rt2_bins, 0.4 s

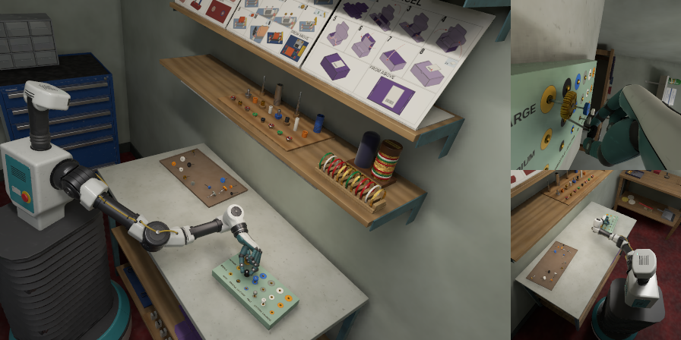R 241 -812 76, -79 -27 -55, 28 -96 7, 8, tips 15 30 124, 15 63 126, 6 44 67, -10 41 60, -22 41 54. Base. Camera -628 -1187 1189, 75 35 -57, 50 -86 13

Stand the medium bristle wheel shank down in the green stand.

0 132 130 125 128 128 128 255 128 128 128 128 128 128 128 128 128 128 128 128 128 128 128 128 128 128
